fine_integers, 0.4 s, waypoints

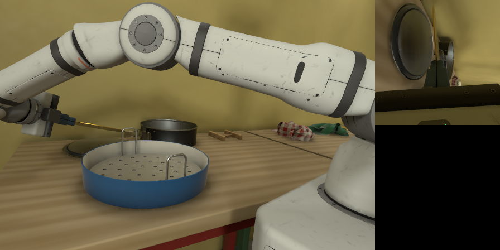R 718 325 120, 51 -80 -32, 17 -27 95, 1. Camera -12 479 249, 76 -63 -18, -63 -77 6
71752,32463,11963,18356,5370,3867,68

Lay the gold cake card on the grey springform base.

72815,31180,9085,18340,5361,3793,4
